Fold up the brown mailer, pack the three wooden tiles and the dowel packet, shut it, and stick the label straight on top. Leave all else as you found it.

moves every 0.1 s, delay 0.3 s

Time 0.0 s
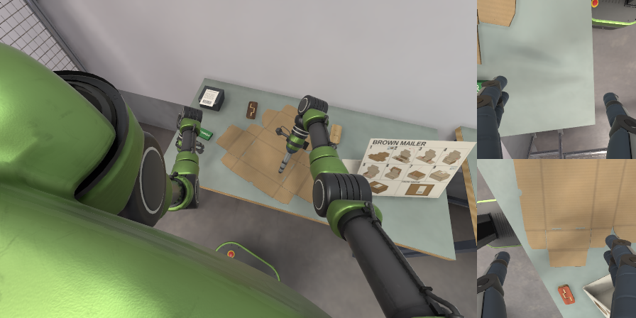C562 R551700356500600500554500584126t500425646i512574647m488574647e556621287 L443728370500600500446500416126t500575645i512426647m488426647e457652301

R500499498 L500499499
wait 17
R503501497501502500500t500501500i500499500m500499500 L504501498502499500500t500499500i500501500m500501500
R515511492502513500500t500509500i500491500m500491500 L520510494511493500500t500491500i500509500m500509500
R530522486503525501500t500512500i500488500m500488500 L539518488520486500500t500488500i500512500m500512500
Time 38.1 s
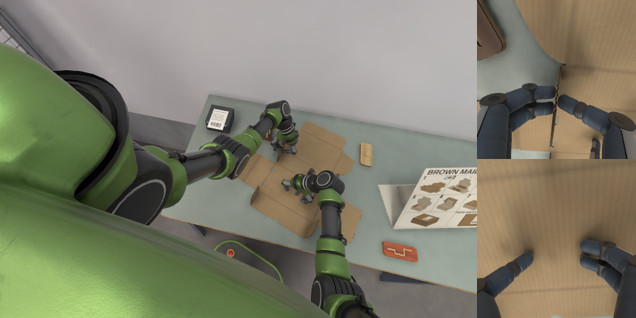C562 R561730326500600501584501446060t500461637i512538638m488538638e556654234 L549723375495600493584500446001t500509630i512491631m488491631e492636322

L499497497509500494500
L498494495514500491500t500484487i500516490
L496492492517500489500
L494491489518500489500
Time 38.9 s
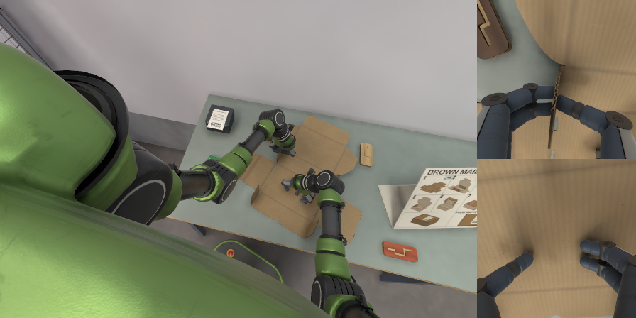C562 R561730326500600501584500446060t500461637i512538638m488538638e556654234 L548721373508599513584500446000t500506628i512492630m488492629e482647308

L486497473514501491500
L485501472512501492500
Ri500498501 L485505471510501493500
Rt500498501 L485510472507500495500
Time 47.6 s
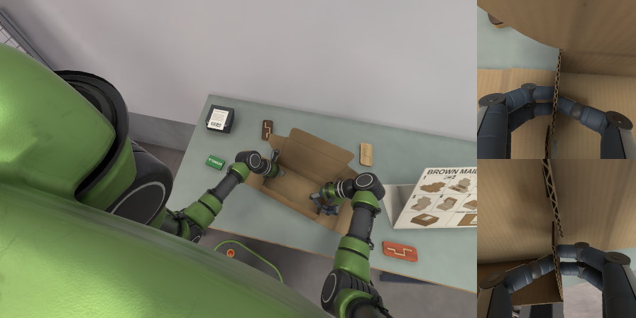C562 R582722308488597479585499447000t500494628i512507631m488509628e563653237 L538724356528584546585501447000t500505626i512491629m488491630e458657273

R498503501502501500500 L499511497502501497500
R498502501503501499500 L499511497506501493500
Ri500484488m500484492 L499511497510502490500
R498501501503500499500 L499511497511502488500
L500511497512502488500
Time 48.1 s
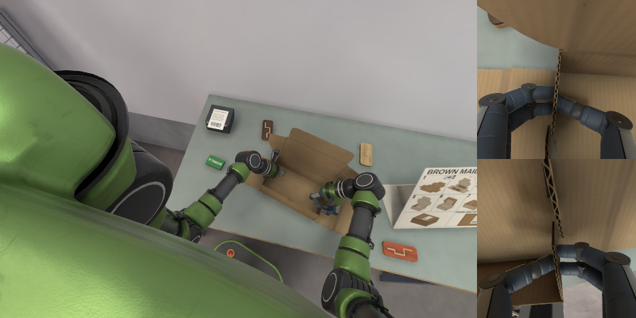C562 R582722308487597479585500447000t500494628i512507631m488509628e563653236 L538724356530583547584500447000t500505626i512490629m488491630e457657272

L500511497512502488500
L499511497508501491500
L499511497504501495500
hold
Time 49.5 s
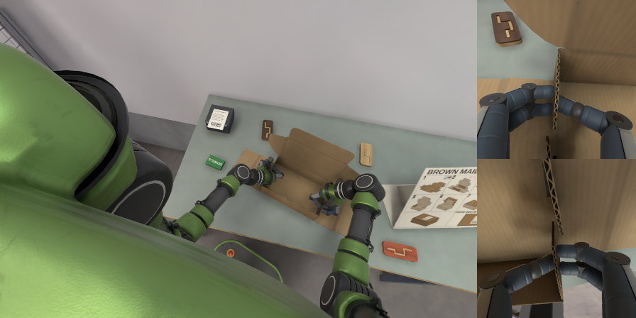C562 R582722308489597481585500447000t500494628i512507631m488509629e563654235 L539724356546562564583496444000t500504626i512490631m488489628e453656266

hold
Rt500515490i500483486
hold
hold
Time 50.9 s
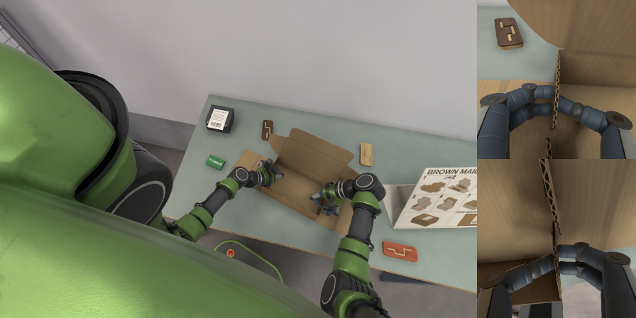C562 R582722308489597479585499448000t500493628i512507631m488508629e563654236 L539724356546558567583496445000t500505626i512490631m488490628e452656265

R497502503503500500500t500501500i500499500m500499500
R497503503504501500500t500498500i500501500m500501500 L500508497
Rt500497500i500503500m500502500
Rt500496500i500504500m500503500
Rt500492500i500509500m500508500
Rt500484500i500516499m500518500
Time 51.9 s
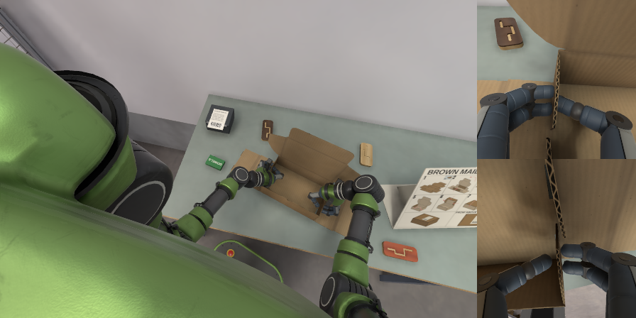C562 R582722308488598482585500447017t500483629i512516631m488517630e562654234 L539724356547558566583496445000t500504626i512490631m488490628e452656265

hold
hold
R500499500
R501488499
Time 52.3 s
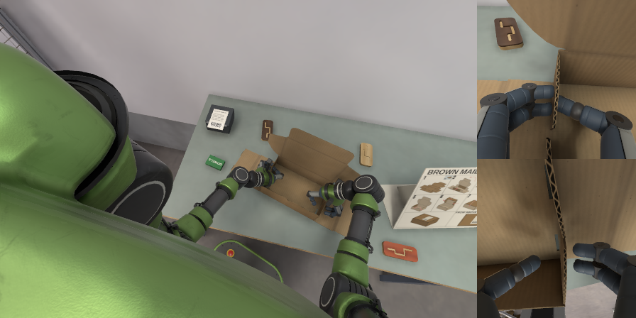C562 R582722308488598482585500447039t500472629i512528630m488528631e562654234 L539724356547558566583496445000t500504626i512490631m488490628e452656265

R504468498501500500500
R517458495505499500500
R535463489510499499500
R551478483514499499500
R561493479516499498500
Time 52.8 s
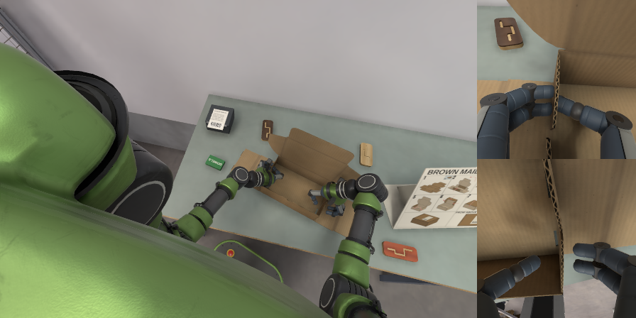C562 R582717308489598483585501447039t500472629i512528630m488528631e562654233 L539724356547558566583496445000t500504626i512490631m488490628e452656265

R562508478515499498500
R557525478510500498500
R551538479506500499500
R546546479
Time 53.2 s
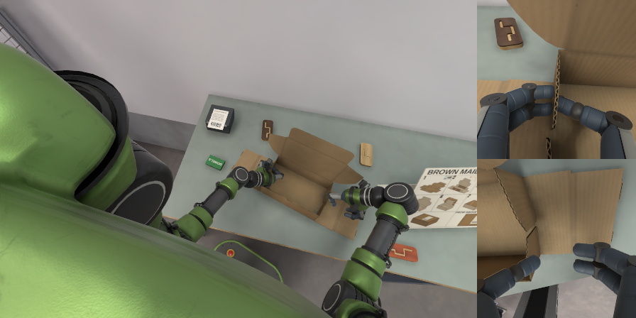C562 R598710303490599499585508449039t500472629i512528630m488528631e563655230 L539724356547558566583496445000t500504626i512490632m488490628e452656265

R536541482
R522527488
hold
hold
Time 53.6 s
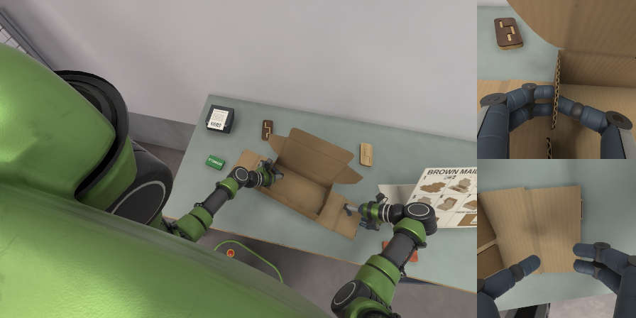C562 R615722297490599506585512449039t500472629i512528630m488528631e569654230 L539724356547558566583496445000t500504626i512490632m488490628e452656265

hold
hold
hold
hold
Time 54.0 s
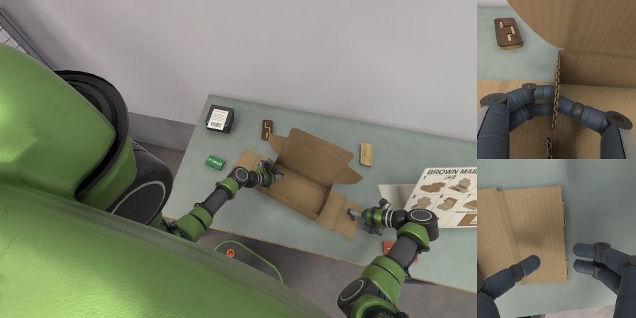C562 R619727294491599506585511449039t500472629i512528630m488528631e573653231 L539724356547558566583496445000t500504626i512490632m488490628e452656265

R500500501
R500500502
hold
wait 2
R498509500
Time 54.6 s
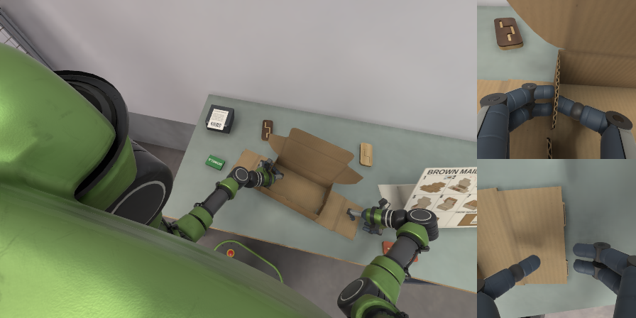C562 R619727295491599506586511449039t500472629i512528630m488528631e573653231 L539724356547558566583496445000t500504626i512490631m488490628e452656265

R497518500
R496520501
R496514502
R494507503
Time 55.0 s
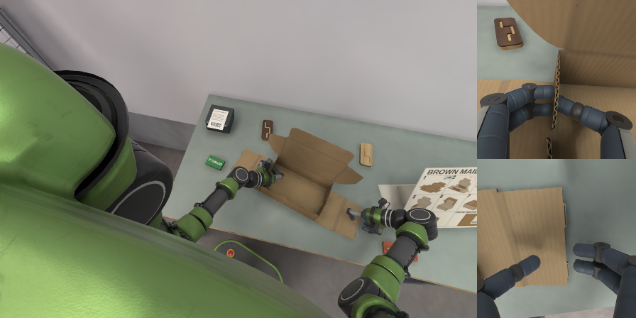C562 R619728295491599506585511449039t500472629i512528630m488528631e573653232 L539724356547558566583496445000t500504626i512490632m488490628e452656265

R492503504
R491502504
R492501504
R494501503t500499501
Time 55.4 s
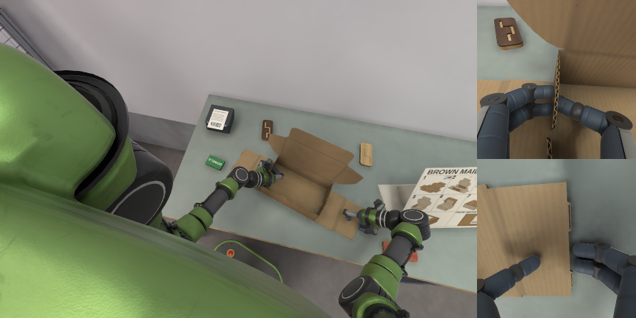C562 R618732296491599506586511449039t500472629i512528630m488528630e574652232 L539724356547558566583496445000t500504626i512490632m488490628e452656265

hold
R496498502i500498500m500498500
R496494502i500497500m500497500
R496490502i500496500m500496500
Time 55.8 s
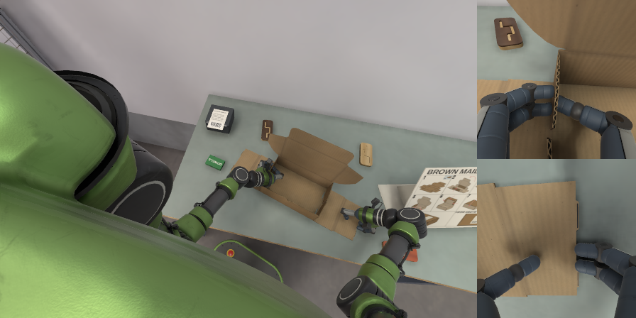C562 R616732297491599506586510449042t500471629i512530630m488530630e573653232 L539724356547558567583496445000t500504626i512490632m488489628e452656265

R495486502
R493481503i500494499m500494499
R491478504i500493499
R488476506i500492498m500492498
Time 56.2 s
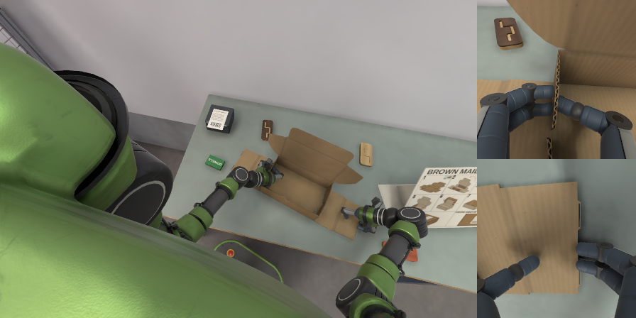C562 R615730297491599506585510449044t500471630i512531632m488531632e572653232 L538724356547558567583496445000t500504626i512490632m488489628e452656265

R484475509
R479476511i500491497m500491497
R475478514i500490497m500490497
R471483516i500490497m500490497
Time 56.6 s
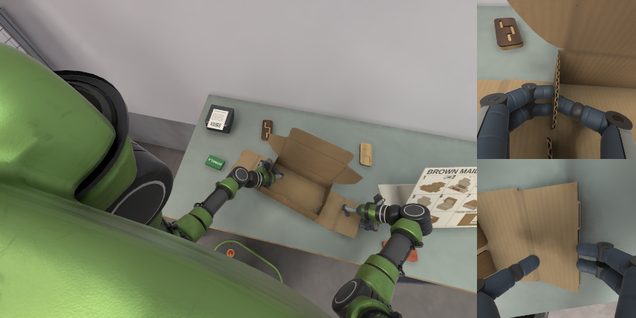C562 R613722299492599506585510449044t500471630i512532632m488532632e569654230 L538724356546558567583497445000t500504626i512490632m488489629e452656265

R468488518i500490498m500490498
R467494518
R472499515i500496501m500496501
R495499502i500500502m500500502
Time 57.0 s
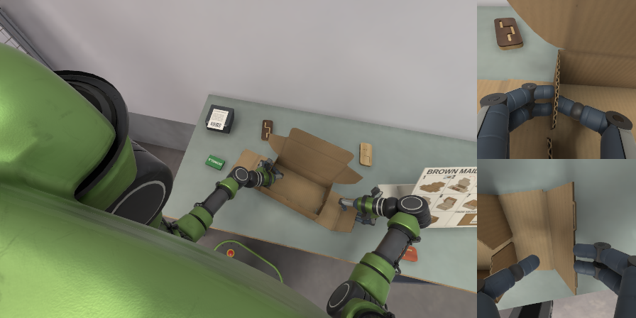C562 R606715303492600506586510449037t500471630i512524628m488525628e566654230 L539724356547558567583496445000t500505626i512490632m488489629e452656266

R520498487i500503503m500503503
R539506476i500504503m500504503
R543517474i500505502m500505502
R533527480i500505501m500505501
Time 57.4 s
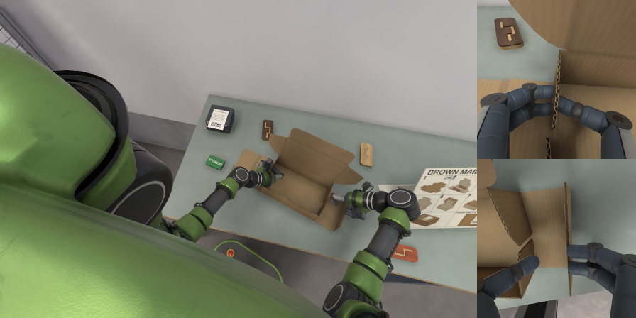C562 R601714305492599506586510449033t500471630i512521628m488521628e564655229 L539724356547558566583496445000t500505626i512491632m488490629e452656265

R519531488i500504500
R508524495
R502514498m500501500
hold
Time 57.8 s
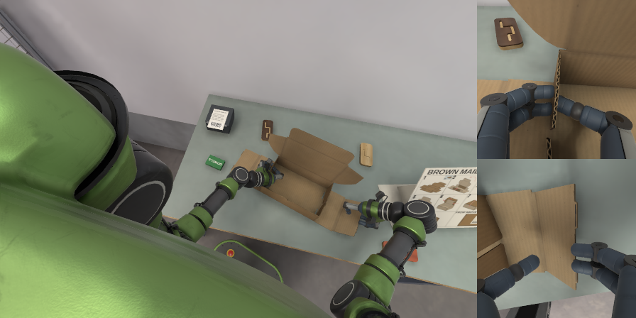C562 R613719298490599506585511449038t500471630i512526631m488526631e569654230 L539724356547558567583496445000t500505626i512491632m488489629e452656265

hold
hold
R491502505500500499500t500505500i500496500m500495500
R484503509501500497500i500495500
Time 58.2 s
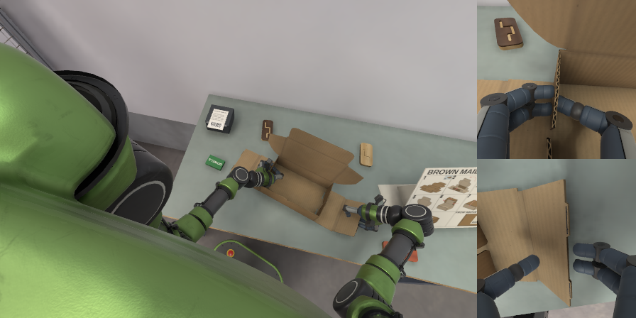C562 R615724297491599506586511449040t500471630i512528631m488527631e570653231 L539724356547558566583496445000t500504626i512491632m488490629e452656265

R481499511501500496500t500505500i500495500m500495500
R484492509502500496500t500505500i500495500m500495500
R487488508502500496500t500505500i500495500m500495500
R488488507502500496500t500505500i500495500m500495500
R488490507502501496500t500505500i500501500m500494500
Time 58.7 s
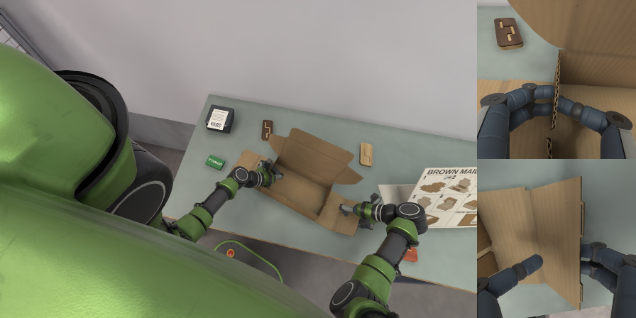C562 R611725299493600506586509449031t500475630i512524631m488523631e568654230 L539724356547558567583496445000t500504626i512491632m488490629e452656265

R488492507502500496500t500505500m500500499
R490494506502500496500t500505500
R492496505502500496500t500505500i500501500 L500508497
R495498503502500496500t500505500
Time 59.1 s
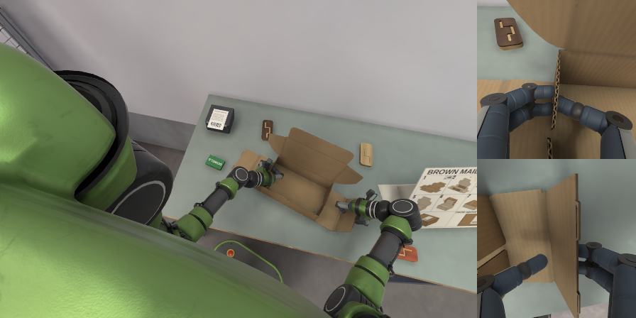C562 R607721302498600509586506449020t500482630i512521631m488518631e563655227 L539724356547558566583496445000t500504626i512491632m488490629e452656265

R497499501502501496500t500505500
R500499500502501496500t500505500m500499500
R500499499501500496500t500505500
R500494500501500497500t500502498i500498499m500498499
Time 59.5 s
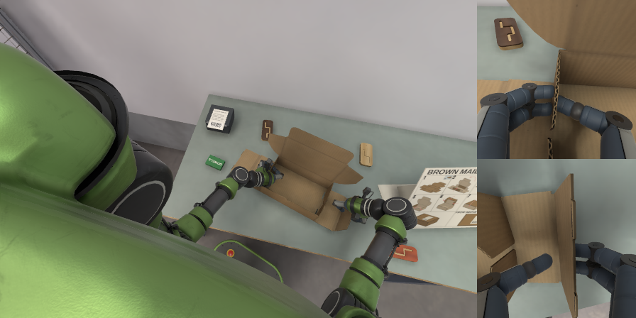C562 R605719304503599511586503449017t500488630i512522631m488521631e561656225 L539724356547558567583496445000t500504626i512491632m488490629e452656265

R498487501501500498500t500506495i500493497m500493497
R492479505500501496500t500512489i500487494m500488494
R485473509498501492500t500515487i500485492m500485492
R475470514495502487500t500510491i500489494m500489494
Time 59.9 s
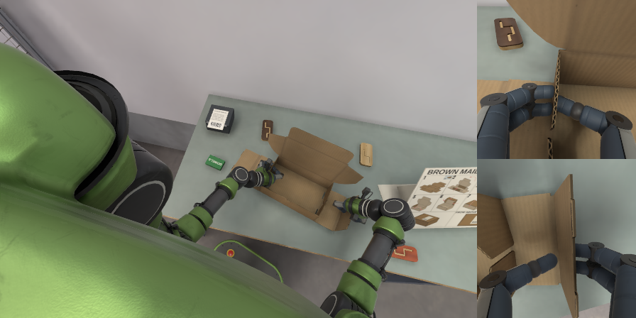C562 R605719304507599512586500449012t500493629i512522631m488521631e559656224 L539724356547558567583496445000t500504626i512491632m488490629e452656265

R467470519493503484500t500510494i500489496m500488496 L500508496
R460474523492504481500m500487495
R456479526491504480500
R455485527492504480500t500511492i500488494m500486494
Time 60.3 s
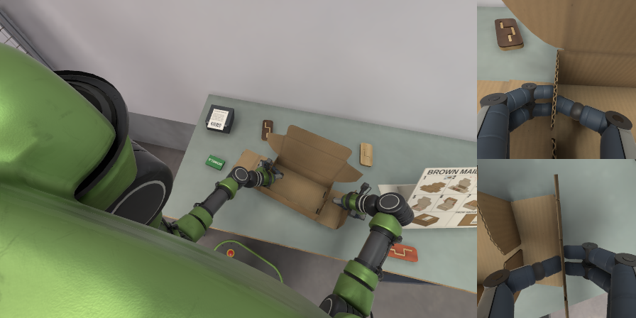C562 R600710306517598509585490448000t500500623i512515628m488515628e556656222 L539723356547558567583496445000t500504626i512490632m488490628e452656265

R456491526493504482500t500512491
R460497524494504484500
R466501520496503487500
R476502514498502492500 L500508497
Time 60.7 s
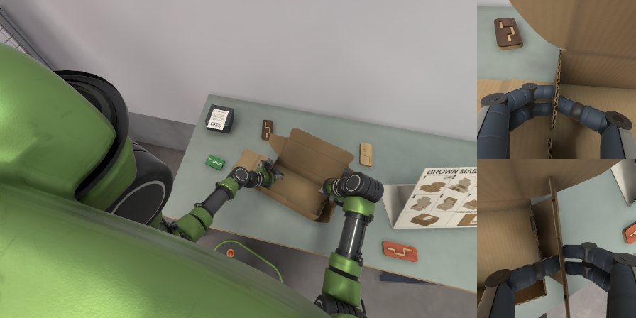C562 R589704313536593499579469447000t500500624i512514629m488515629e555656224 L539723356547558567583496445000t500504626i512491632m488489629e452656265

R488501507500501497500t500513489i500487492m500483491
R505497497503499505500
R520494488506498512500
R533494480509497518500
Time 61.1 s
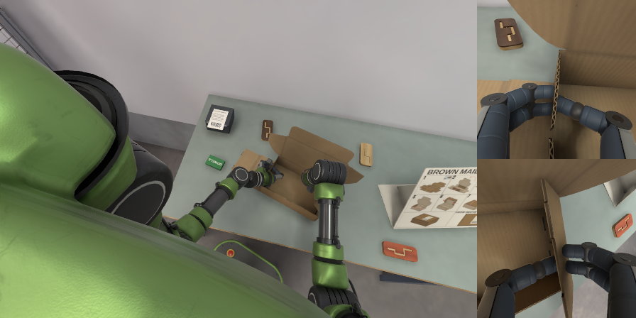C562 R579703319551586492571453447000t500499626i512515630m488518630e553655230 L539723356547558567583496445000t500504626i512491632m488490629e452656265

R541496476511496521500
R544501474512496522500
R542505475511496521500
R530505482508497515500
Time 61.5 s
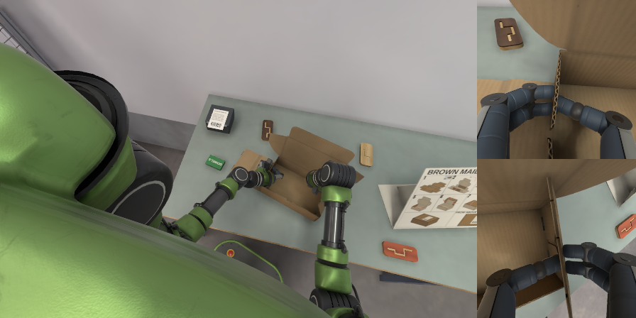C562 R583702317543590496575462447000t500501625i512514629m488515629e554656226 L539723356547558567583496445000t500504626i512491632m488489629e452656265

Rt500511492i500487493m500486493
R506501497502499503500
hold
hold
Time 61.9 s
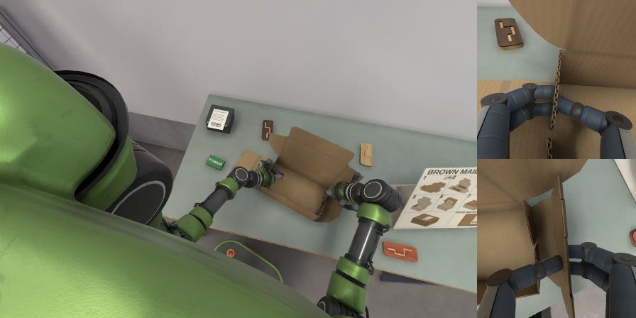C562 R595703309521597509584487447000t500501624i512514629m488514629e555656221 L539723356547558567583496445000t500504626i512491632m488490629e452656265

hold
Rt500506496i500493497m500492497
Rt500500499i500499500m500499500
Rt500499500i500501500m500501500
Rt500498500i500502500m500503500
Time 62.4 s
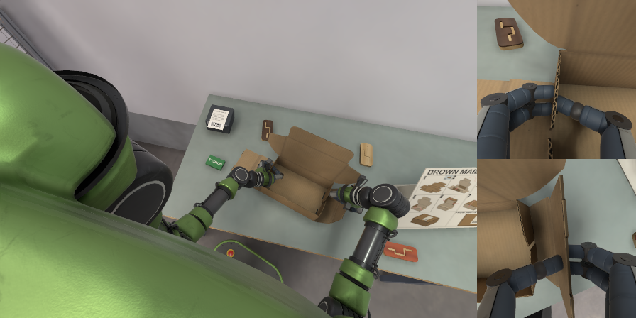C562 R597703308518598511584490447000t500501625i512514629m488514629e556656221 L539723356547558567583496445000t500504626i512491632m488490629e452656265

Rt500497499i500503499m500503499
Rt500487501i500508499m500508499
Rt500475503i500517502m500516501
Rt500471509i500523514m500522513
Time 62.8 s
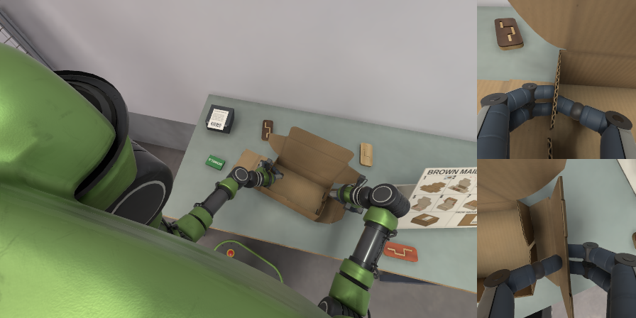C562 R597703308518598511585490447001t500498625i512517630m488516630e556656221 L539723356547558567583496445000t500504626i512491632m488490629e452656265

Rt500476510i500519516m500519515
Rt500485508i500510509
Ri500500499m500503502
Ri500496494m500497496
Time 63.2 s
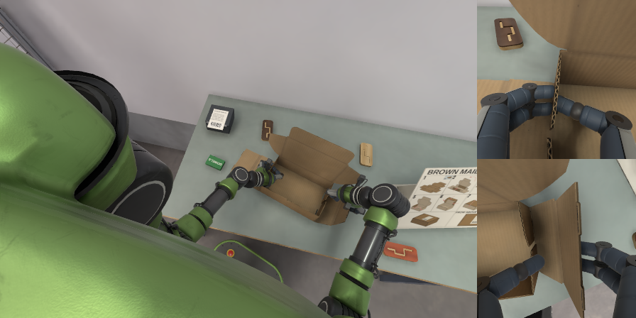C562 R597703308518598511585490448046t500473631i512536639m488535638e556656221 L539723356547558567583496445000t500504626i512491632m488490629e452656265

R503491497503500501500t500498500m500496494
R507475493508498504500t500499500
R518467486512498505500
R531472479511498506500
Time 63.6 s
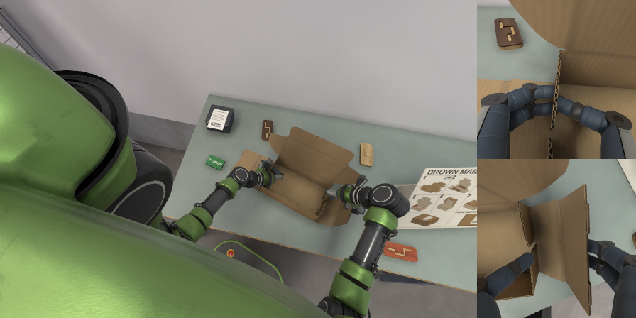C562 R597703308518598511585490448060t500462637i512539640m488539642e556656221 L539723356547558567583496445000t500504626i512491632m488490629e452656265

R542485473508498505500
R548496471505498505500
R545510473505498507500
R538523478506497511500
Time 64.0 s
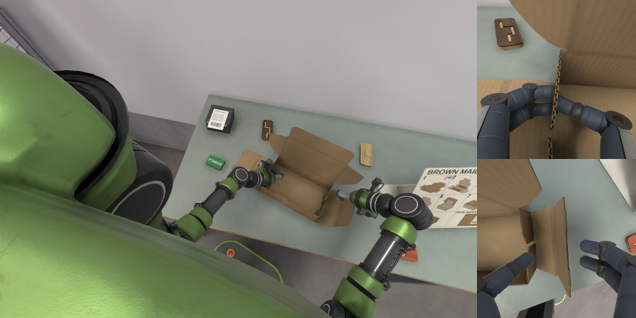C562 R603694304512597522586501449060t500461637i512538638m488538638e555656219 L539723356547558567583496445000t500504626i512491632m488490629e452656265

R525534487508496514500
R510538496509495515500
R492535506510495516500
R476527516510495517500
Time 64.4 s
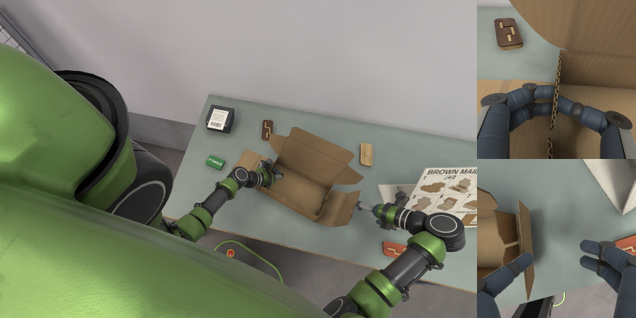C562 R617698296502596529587512452060t500461637i512538638m488538638e560656221 L539723356547558567583496445000t500504626i512491632m488490629e452656265

R464516523510495517500
R460506526509495515500
R459499526508496513500
R459495525506497510500
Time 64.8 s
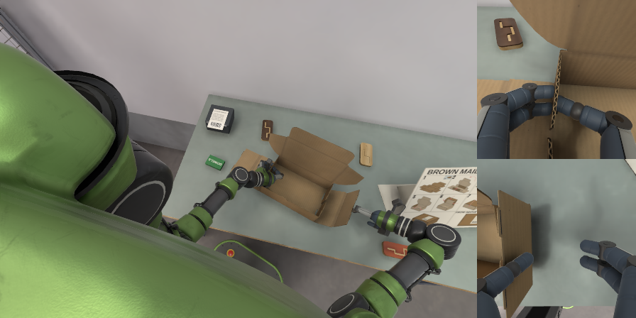C562 R614709298483590539585534460060t500461637i512538638m488538638e565655224 L539723356547558567583496445000t500504626i512491632m488489629e452656265

R459496524505497509500
R460500524504498507500
R463505522503498506500
R466511520503499504500
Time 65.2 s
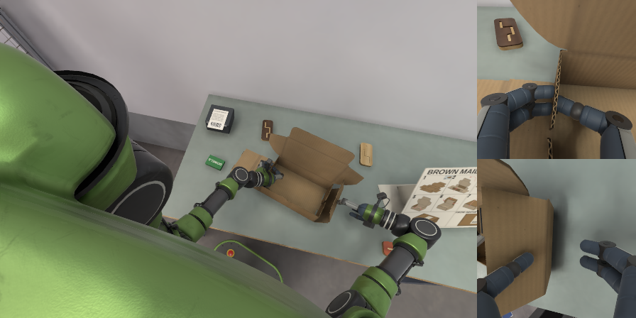C562 R600708307468583545581549467059t500462637i512538638m488538638e565655225 L539723356547558567583496445000t500504626i512491632m488489629e452656265

R470514517t500499501
R475516514500500499500
R482513510499501498500t500498501
R489509506
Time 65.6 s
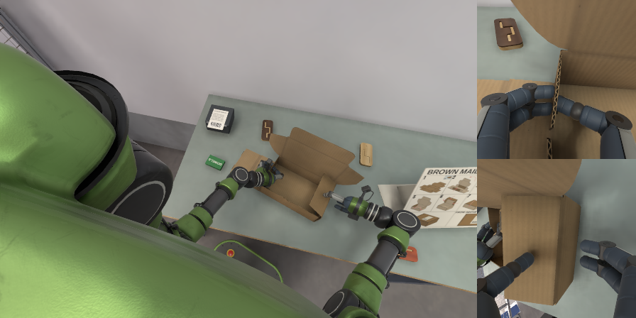C562 R589710314462580547578555470059t500462637i512538638m488538638e563655225 L539723356547558567583496445000t500504626i512491632m488489629e452656265

hold
R498502501500500499500i500499500
hold
Rt500500499i500498500m500499500
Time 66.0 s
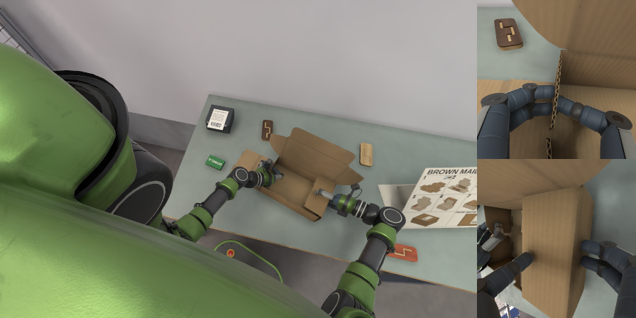C562 R583714317464580547579554469061t500460638i512539638m488538638e561656225 L539723356547558567583497445000t500504626i512491632m488489629e452656265

R498502500499500499500t500505494
R495505496496502495500t500506493
R492508492493504491500t500506493i500499500
R492510493491506488500t500506496
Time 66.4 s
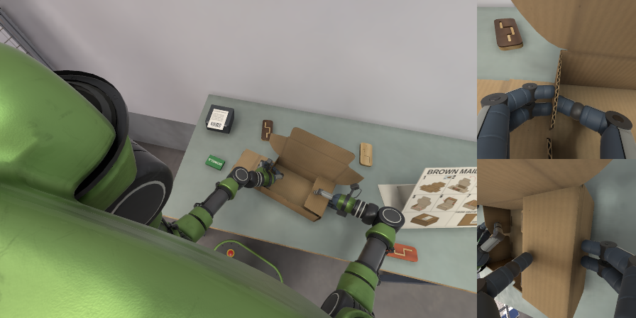C562 R583714317464581547579553469062t500460637i512539638m488538638e561656225 L539723356547558567583497445000t500504626i512491632m488489629e452656265

R495511496490505486500t500501500i500498500m500498500
R499513500490505485500t500503501i500494499m500495499
R502514502489505485500t500503500i500494498m500494498
R503515502489505485500
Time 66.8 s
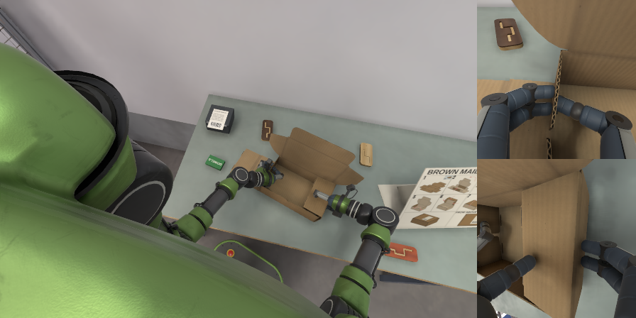C562 R582716316474587542582543462055t500467630i512539638m488538638e557656221 L539723356547558567583497445000t500504626i512491632m488489629e452656265

R504514502489505485500i500498499m500498499
R504514501490504486500t500504498i500498498m500498498
R504514500491504487500i500498498
R504513500491503488500m500499498
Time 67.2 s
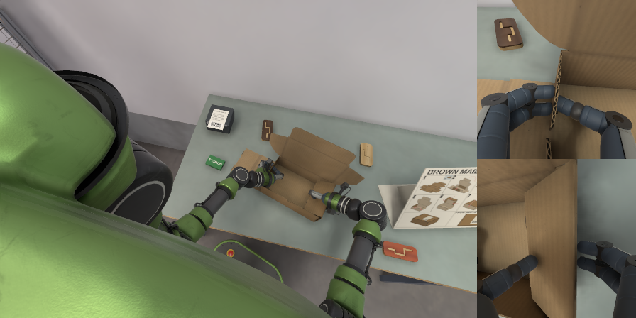C562 R582721316491594532585524454048t500469630i512533636m488533636e555656220 L539723356547558567583496445000t500504626i512491632m488489629e452656265

R504512500493502491500i500499498m500499498
hold
R502504500498501497500t500501500m500499498
Ri500500499
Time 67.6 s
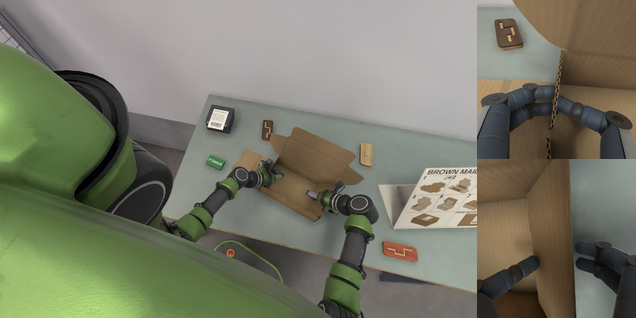C562 R584726315507598521586505449042t500472628i512531634m488531634e555656220 L539723356547558567583496445000t500504626i512491632m488489629e452656265

Rt500502501i500499499
Rt500502500
R500500500i500499499m500500499 L500500500500500500500
Rt500502500i500499499m500499499
